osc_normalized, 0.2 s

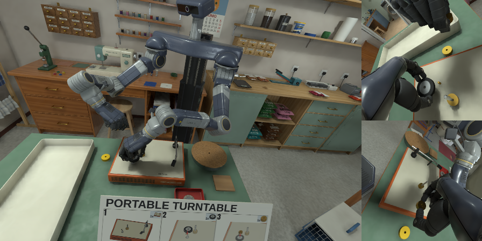R 540 -152 153, 1 0 -100, -19 98 0, 8, tips 18 30 107, 19 62 108, 7 45 63, -10 43 56, -22 42 51. L 594 -29 96, 2 -2 -100, -65 76 -3, 41, tips 16 -17 124, 24 -73 126, 6 -73 125, -10 -43 56, -22 -42 51. Base. Camera 1001 256 634, -80 -21 -56, -35 93 14

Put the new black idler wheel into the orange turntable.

[0.000, 0.000, 0.000, 0.000, 0.000, 0.000, 1.00, 0.000, 0.000, 0.000, 0.000, 0.000, 0.000, 0.000, 0.000, 0.000, 0.000, 0.000, 0.000, 0.000, 0.000, 0.000, 0.004, -0.004, -0.024, 0.000, 0.000, 0.000, 0.45, 0.000, 0.000, 0.000, 0.000, 0.000, 0.000, 0.000, 0.000, 0.000, 0.000, 0.000, 0.000, 0.000, 0.000, 0.000, 0.000, 0.000, 0.000]
